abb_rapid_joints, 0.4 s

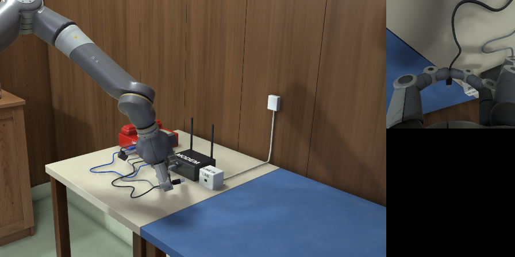R joints -29 61 -62 115 -72 -52 58, 602 -196 841, 32 -12 -94, 66 74 13, 0, tips 0 -13 158, 30 115 165, 0 7 160, -30 116 165. Torso joints 762. Base. Camera -274 -1014 1409, 73 61 -31, 65 -76 3
MoveAbsJ [-29.3,61.4,-62.1,115.4,-71.6,-52.2,58.5], vmax, fine, tool0;
g_MoveTo 0.0;
Set_thumb [0.0,-13.5,157.6];
Set_index [30.3,115.4,164.9];
Set_middle [0.0,7.3,160.4];
Set_ring [-30.3,115.6,164.8];
Set_torso [762.3];
Set_base [0.0,0.0,0.0];

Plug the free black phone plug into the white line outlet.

MoveAbsJ [-23.7,64.2,-61.2,105.5,-77.0,-60.2,53.7], vmax, fine, tool0;
Set_thumb [0.0,-10.9,155.7];
Set_index [30.3,120.1,160.9];
Set_middle [0.0,2.5,156.9];
Set_ring [-30.3,119.3,161.5];
Set_base [-0.1,0.0,0.0];
